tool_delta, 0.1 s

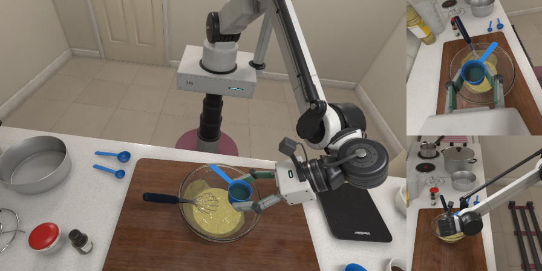R 115 459 262, -79 61 6, 7 -1 100, 47. Camera 620, 5 72 69, 100 -8 0

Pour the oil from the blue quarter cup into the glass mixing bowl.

R494501501496484500493
